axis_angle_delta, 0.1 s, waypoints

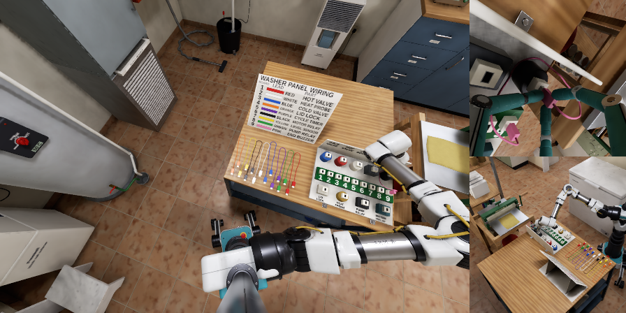R 272 -861 89, -33 -58 -74, -34 -66 67, 13, tips 0 -13 200, 13 6 199, -12 4 199. Base. Head -11 69. Camera 213 -20 886, 35 -6 -93, -19 -98 -1

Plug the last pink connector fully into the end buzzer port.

position: -0.1 -0.2 -0.3; rotation: 0.94 -0.32 -0.15 0.7; gripper: 0.0; thumb: 0.0 -0.1 0.0; index: -1.0 -0.3 -0.3; middle: 1.0 -0.3 -0.3
base: 0.0 0.0 0.0
